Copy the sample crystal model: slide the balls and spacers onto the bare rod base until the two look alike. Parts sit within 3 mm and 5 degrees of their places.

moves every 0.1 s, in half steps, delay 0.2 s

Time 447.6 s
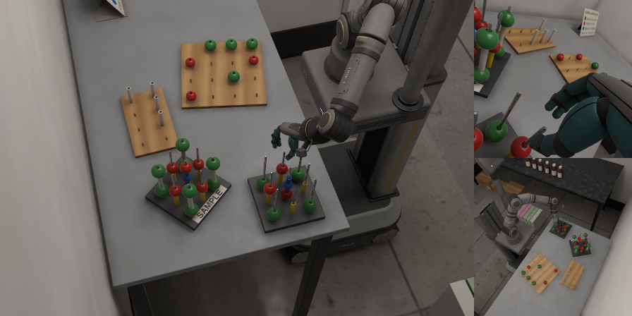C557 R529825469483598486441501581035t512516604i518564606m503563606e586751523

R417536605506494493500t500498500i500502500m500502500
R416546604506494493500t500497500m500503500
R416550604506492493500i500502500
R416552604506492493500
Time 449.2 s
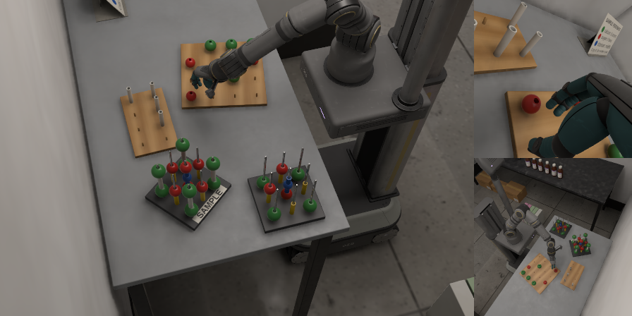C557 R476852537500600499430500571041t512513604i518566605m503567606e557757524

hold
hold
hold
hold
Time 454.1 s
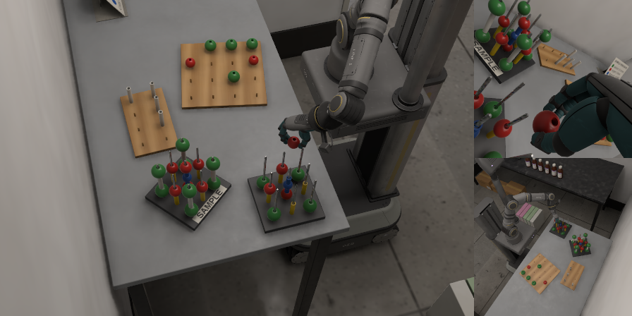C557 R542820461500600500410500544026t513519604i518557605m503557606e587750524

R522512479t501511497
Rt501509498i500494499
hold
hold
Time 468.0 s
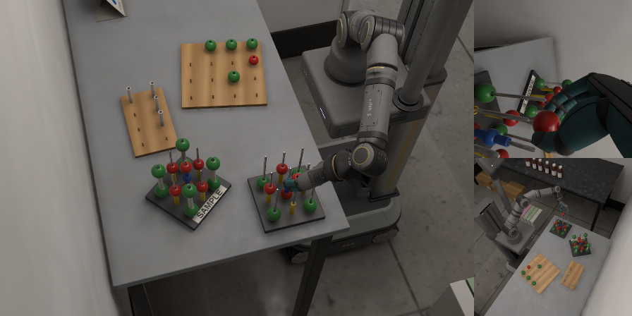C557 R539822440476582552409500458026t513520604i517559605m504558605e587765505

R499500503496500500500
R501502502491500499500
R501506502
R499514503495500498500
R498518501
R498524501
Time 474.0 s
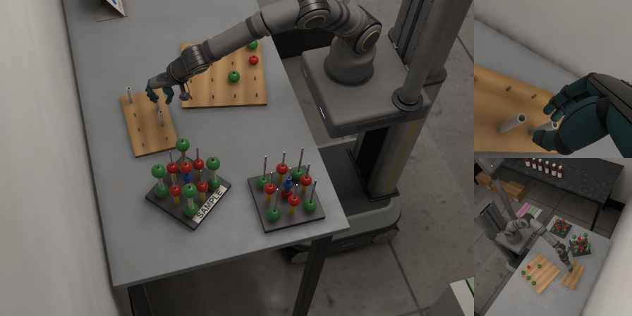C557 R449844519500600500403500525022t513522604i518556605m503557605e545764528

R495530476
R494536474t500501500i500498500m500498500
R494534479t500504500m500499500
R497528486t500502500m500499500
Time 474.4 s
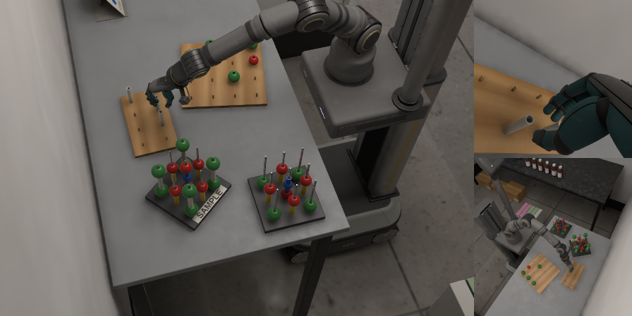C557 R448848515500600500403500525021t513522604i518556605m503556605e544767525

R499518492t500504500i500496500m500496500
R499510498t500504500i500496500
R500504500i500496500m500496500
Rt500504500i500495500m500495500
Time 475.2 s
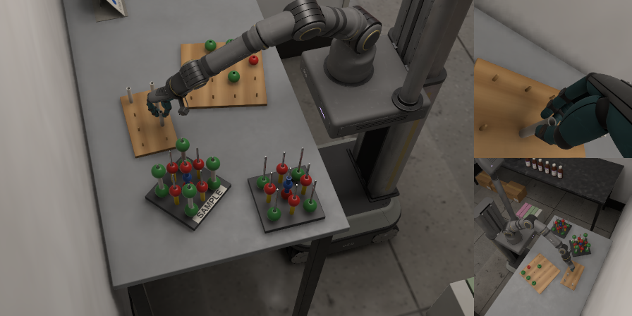C557 R448852513500600500403500525007t513529605i518548606m503549605e542770524

R500484500t501509497i500496498m500498499
R500466500t501511497m500497499
R509442496t500507498i500498499
R521422488500498500500i499497499m500496498
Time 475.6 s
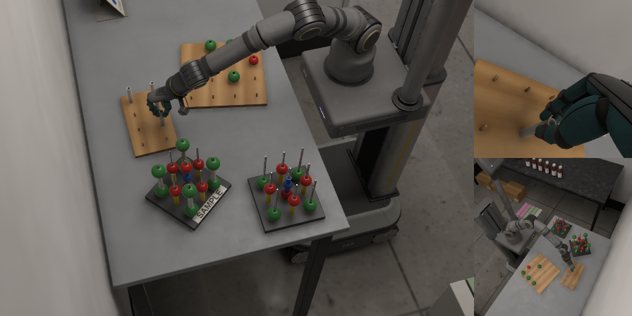C557 R448850513500600500403500525004t513531604i518546605m503549605e543769524

R546416469500494500500m501495498
R567418452500490500500
R586426441500488500500
R593430436499486503500t500507498i500496499m500495498
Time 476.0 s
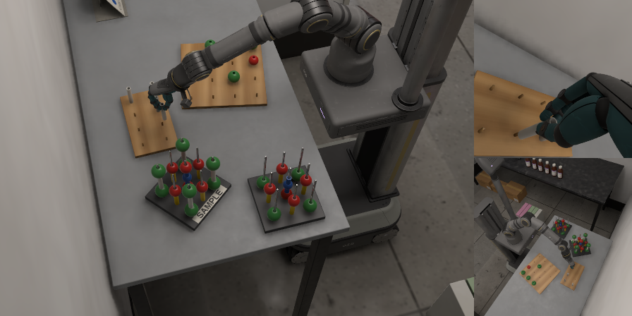C557 R454837508499600500403499523004t513531604i517546605m504549605e551761526

R599436434499486503500t500509497
R600440431498486501500m500494498
R602444430500486500500t500510497i500496498
R602448430500484500500t500509497
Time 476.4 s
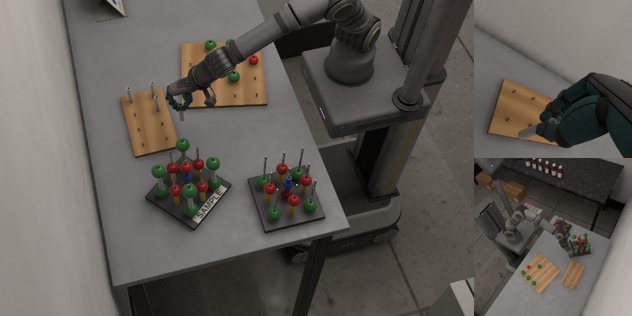C557 R468827498498600499401498516003t513531604i518545605m503549605e564752528

R603452428500484500500
R603456428498484501500
R605460427498486501500
R607462426498486501500m501493497
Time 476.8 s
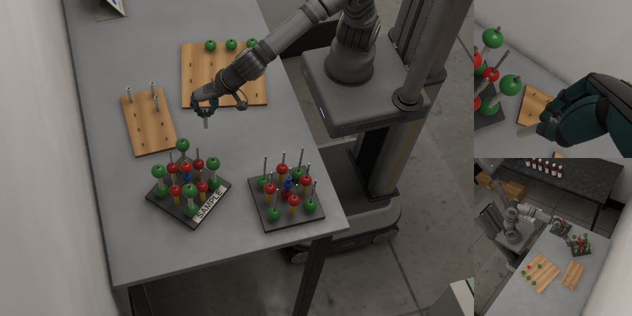C557 R488817484497600498400497505003t513532604i518544604m503549606e574747534

R607468426498486501500
R606476424498486501500
R598486432498488501500t499508498i499498500
R587494438500490500500t499506498i500499500m500494497
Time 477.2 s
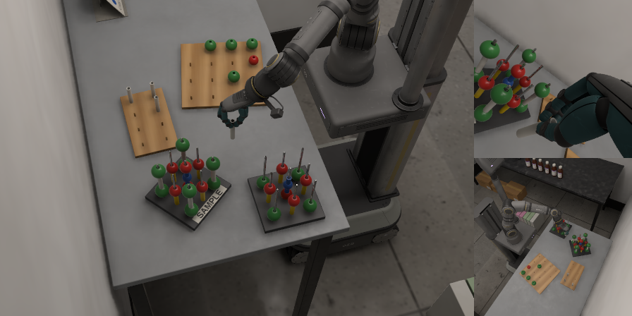C557 R506812471496600497400496497003t514532604i518544604m504549606e579745538

R567500452500492500500
R547504467500494500500
R526504484
R510502494
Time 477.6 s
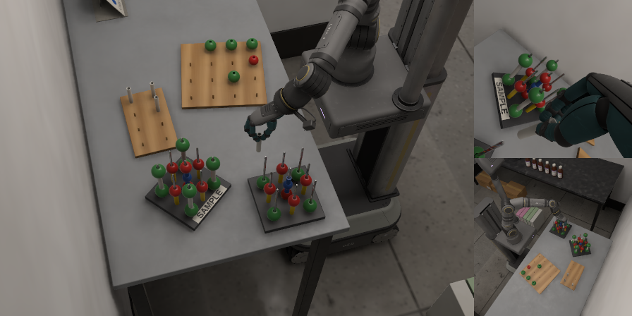C557 R519811462496600497400495492003t513531604i518545605m503549606e581746537

hold
hold
hold
hold
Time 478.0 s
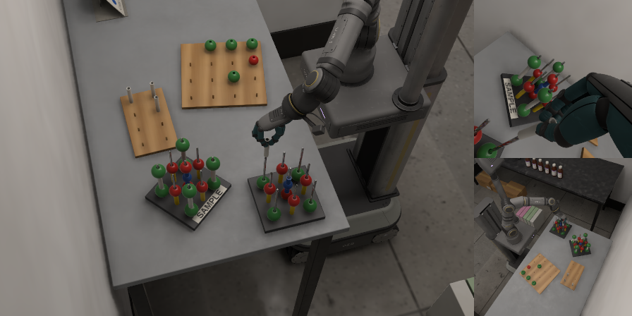C557 R521812461496600496400495492003t513531604i518545605m503549606e581746536

hold
Rt499508497i499498499m500494497
R497498503
hold
Rm501493497
R496500501
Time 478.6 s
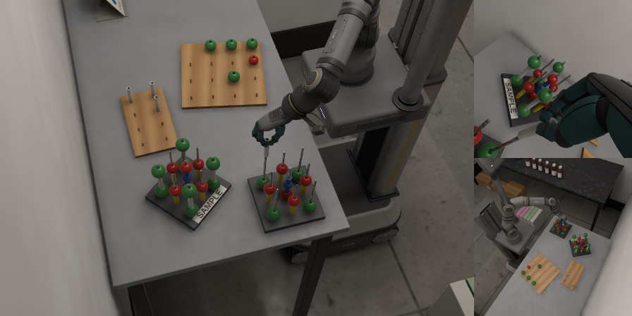C557 R521812461496600496400495491003t513531604i518545605m503549605e581746536

hold
hold
R498500501503500501500
R500500500507500502500
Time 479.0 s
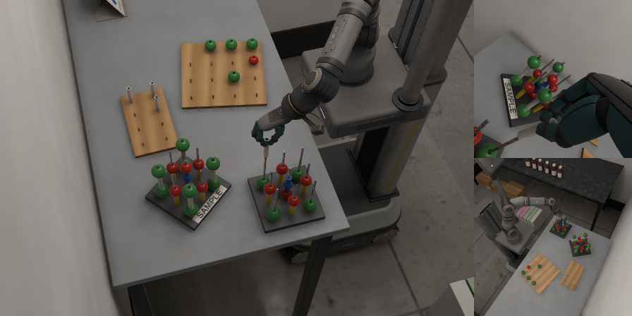C557 R520812461496600496400495491003t513531604i517545605m504549605e581746536

R499500498511500500500
R499502498511500500500
R497506499
R498514501504500500500
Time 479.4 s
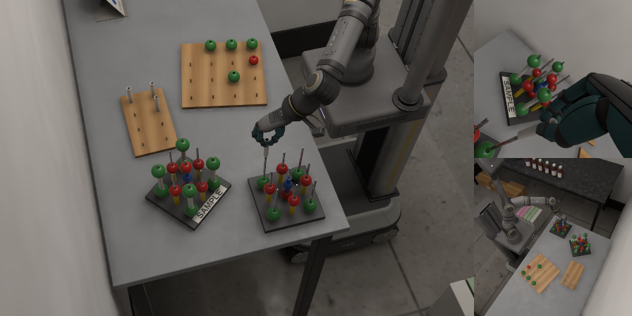C557 R520812461495600502400495491003t513531604i517545605m504549605e581746534

R499518503
R499522503
R499528503
R498538501
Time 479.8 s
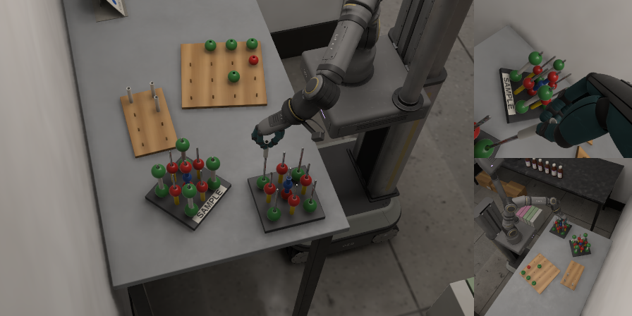C557 R520815461495600503400495491003t513531604i517545605m504549605e581747533

R498550501
R498562501
R499576503
R499586503
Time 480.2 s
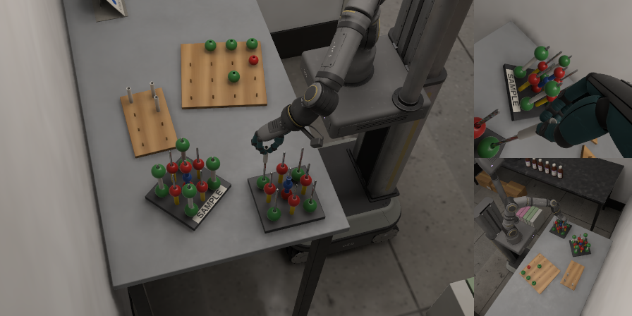C557 R520824461495600503400495491003t513531604i517545605m504549605e581748530

R499586503
R497576503
R497558503t498509497m500493496e507516467
R499542503e508512476
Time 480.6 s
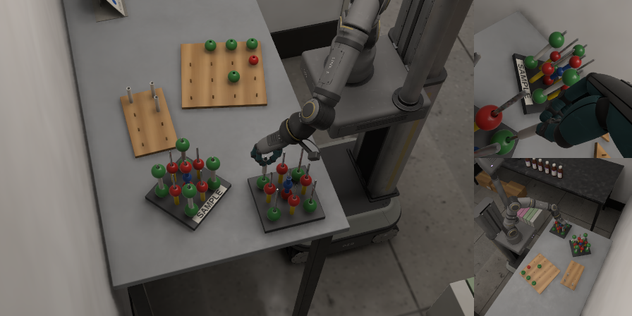C557 R520837461495600503400495491003t513531604i517545605m504549605e580751524

R499524503
Rt498508498i500499500m501494497
hold
hold
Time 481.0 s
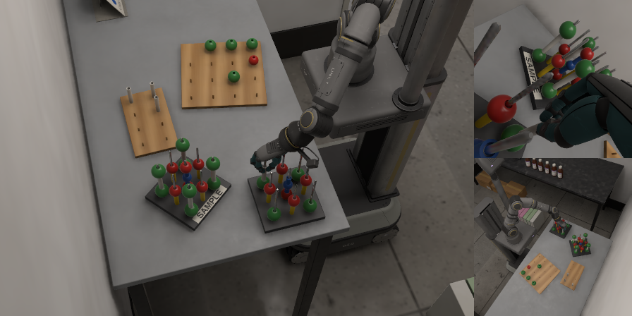C557 R520842461495600503400495491003t513531604i517545605m503548605e581752520

hold
Rt499506498m500495498
R496494501t499502499i500499500m500498499
R496482501t500499500i500501500m500501500
R498466501t500499500i500502500m500501500
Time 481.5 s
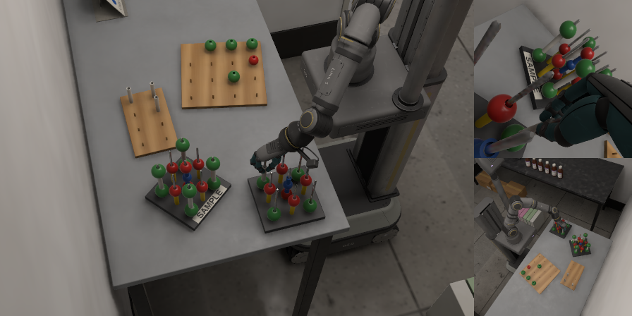C557 R520842461495600503400495491004t513531604i518545605m503549605e581752520

R499440503t500499500i500503500m500502500
R497416503t500498500i500503500m500503500
R486398514t500497500i500504500m500504500
R472394528t500497500m500502500
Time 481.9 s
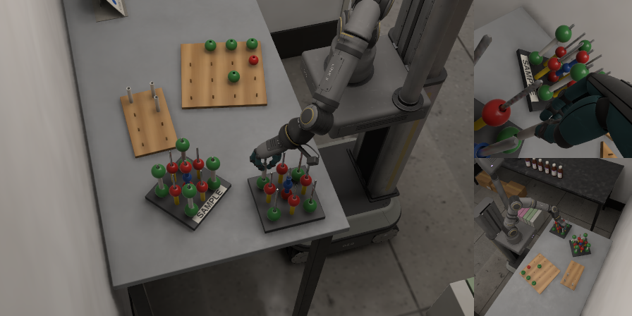C557 R520836461495600503400495491008t513528605i518547605m503551605e581750525

R447416551500504500500i500504500
R424448570500508500500
R409482585499514498500
R404506591499516498500t500498500i500503501m500502500
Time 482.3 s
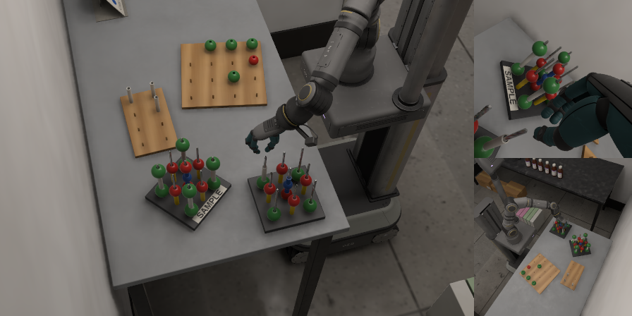C557 R513819468495600503400495493015t513525605i518552605m503553605e580746534

R404520591499518498500t500497500i500504500m500503500
R404528591499520498500m500503500
R404534591497522499500
R404538591497522499500
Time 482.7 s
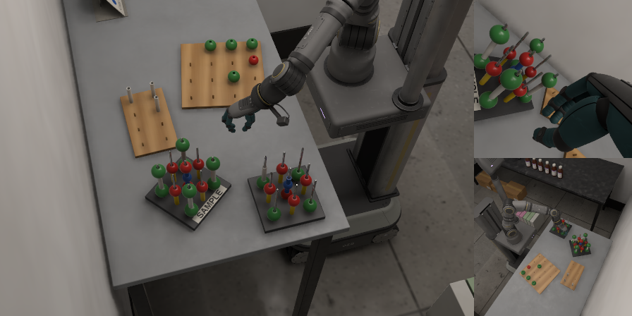C557 R497821483497600503400497503020t513523605i518555605m503556605e576746535

R406540590497522499500
R407542588499522498500
R407542588497522499500
R407544588498522501500
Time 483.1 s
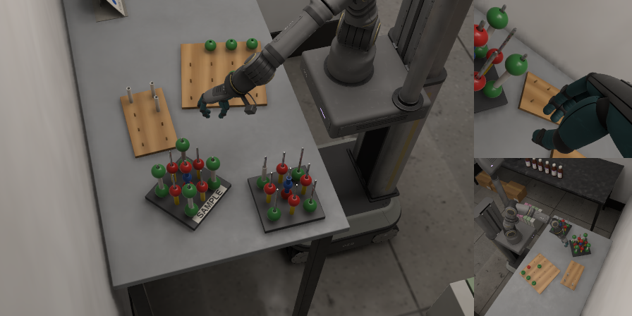C557 R481828498498600502401498516021t513522605i518556605m503556605e570749531

R407542588498522501500
R407542588498522501500
R408542589497520499500
R409542587497518499500
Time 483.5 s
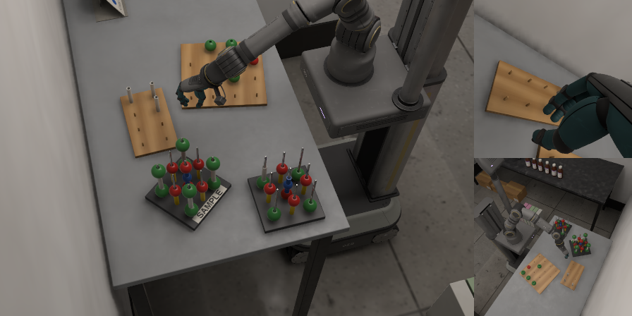C557 R466835512499600501404499529021t513522605i518556605m503556605e559754528

R416538582498516501500
R425530572498514501500
R442522555500512500500
R458514540500508500500
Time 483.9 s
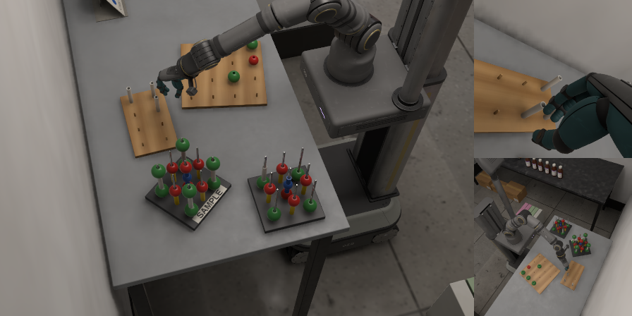C557 R451842526500600500408500539021t513522605i518556605m503556605e547762529

R476508522
hold
R497500503
hold
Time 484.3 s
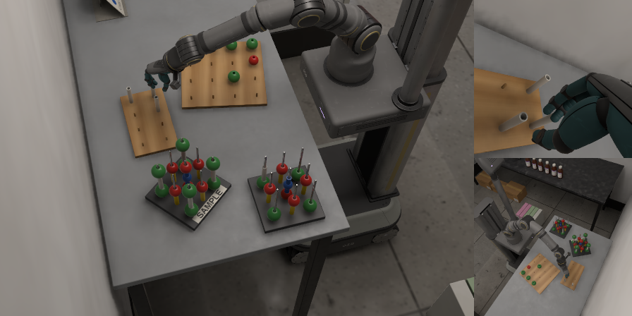C557 R446844531500600500409500542021t513522605i518556605m503556605e542765530

hold
hold
R500498500
R502498499
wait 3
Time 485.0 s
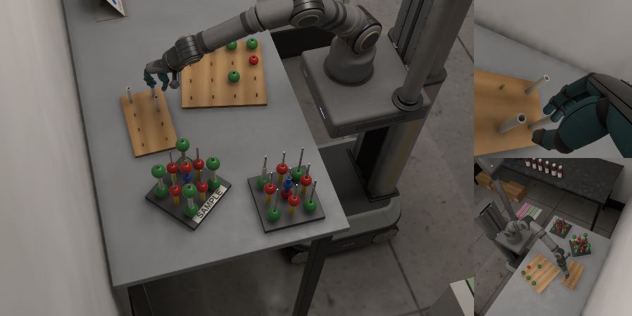C557 R446844531500600500409500542021t513522605i518556605m503556605e542765530

R497508493
R492520486
R489532478
R489538476t500501500i500499501m500498500
R490534480
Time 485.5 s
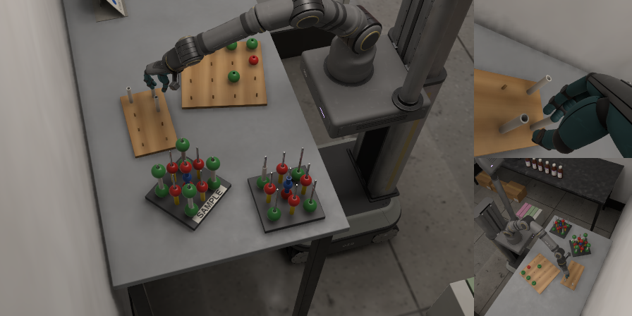C557 R445846530500600500409500542021t513522605i518556605m503556605e541767529

R495528487t500504500i500498500m500497500
R497518493t500506500i500493500m500495500
R499510498m500495500
Rt500505500i500494500m500495500
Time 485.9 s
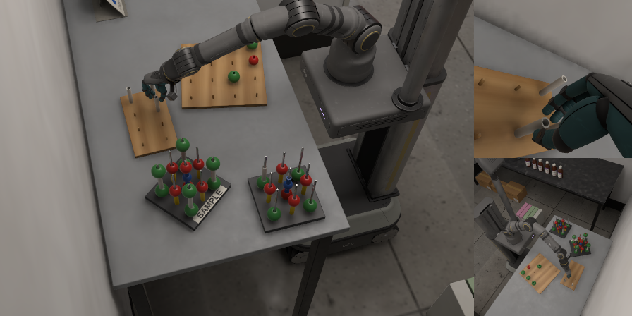C557 R444852526500600500409500542016t513526605i518554606m503553605e539771527

Rt500505500i500493500m500495500
Rt500505500i500493500m500494500
Rt500502499i500497499m500499499
Rt500507497i499496497m500498498
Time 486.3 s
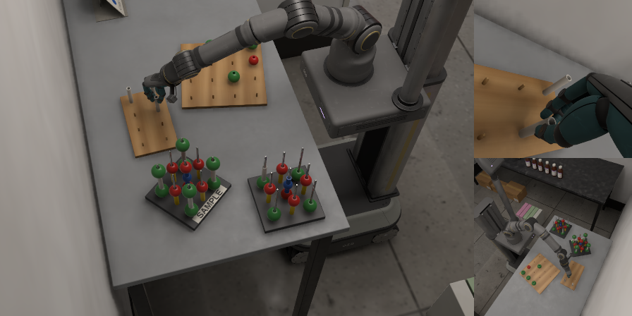C557 R444852526500600500409500542007t513529605i518548607m503549606e539771527

R501498502t501511496i499495497m500498498
R498482501t501513495i499494497m500497498
R500464500t501511496m501496498
R510440494
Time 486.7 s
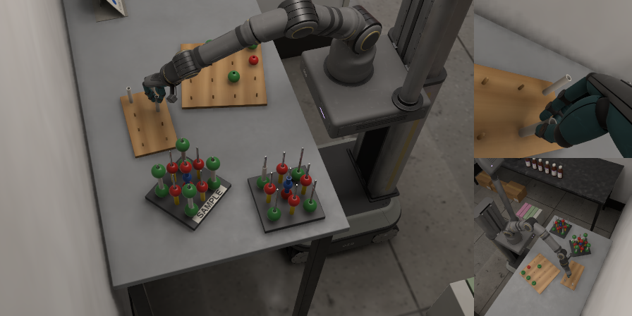C557 R444852526500600500409500542004t513531604i517546605m503549605e539771527

R527426485
R555420470500498500500t500510497m500495498
R581426455498496501500
R599434444501494502500
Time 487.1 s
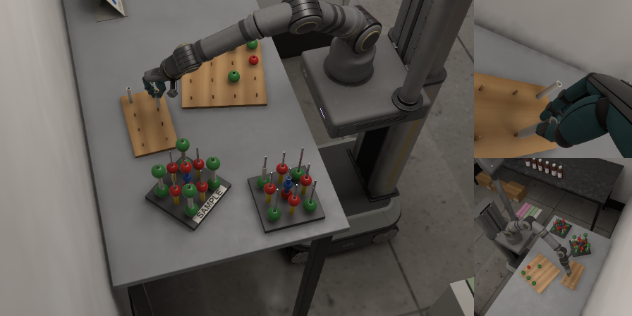C557 R446842525500600500409500542004t513531604i517546605m504549605e545765528

R607440439
R611446438500494500500
R613450437500494500500
R613454437498494501500
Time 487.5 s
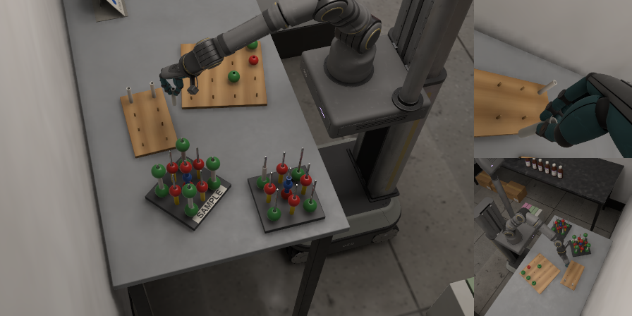C557 R465830514498600500408498539004t513531604i517546605m503549605e560754528

R613456437500494500500
R613458437500494500500
R615458436500494500500
R614462434500494500500
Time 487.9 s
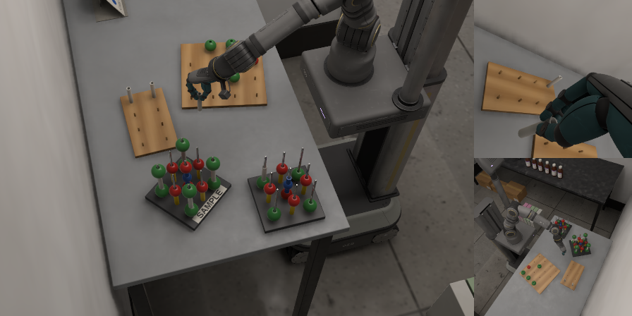C557 R481823504497600499407498536004t513531604i517546605m503549605e573747535

R616464433500494500500
R616466433500494500500
R616468433501494502500
R616472433
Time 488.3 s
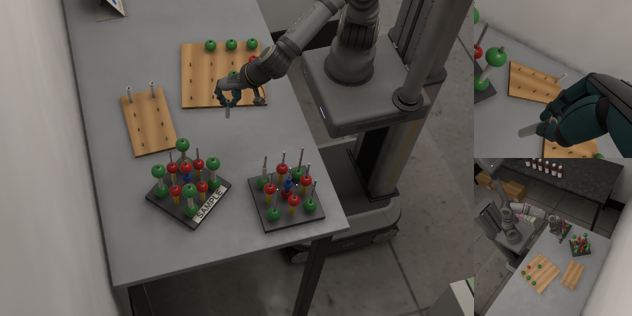C557 R503816492496600499405497532004t513531604i517546605m503549605e579744543

R618476433500494500500
R619482432498494501500
R618486433
R609494438500496500500
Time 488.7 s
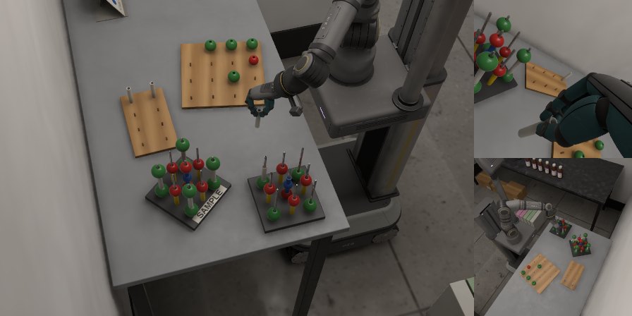C557 R521812481495600499404496529004t513531604i517546605m503549605e582744545

R595498446500496500500
R574502458
R553504471
R528504485
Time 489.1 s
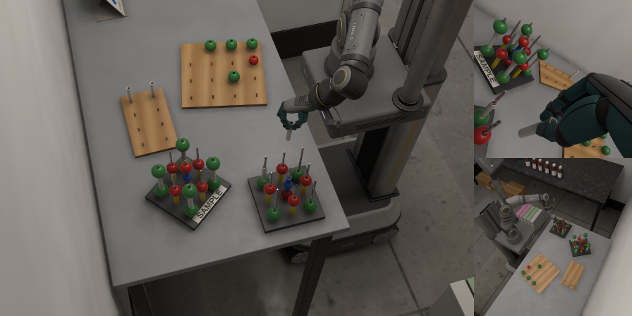C557 R539811471494600498404495527004t513531604i517546605m503549605e584744541

R512502493
hold
hold
hold
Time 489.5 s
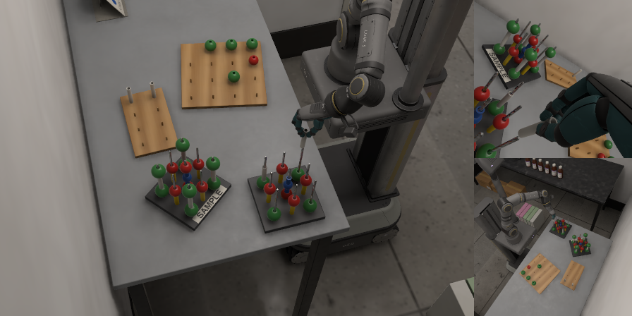C557 R545812468495600498404495526004t513531604i517546605m503549605e585745539

hold
hold
R494498502
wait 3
R499500503
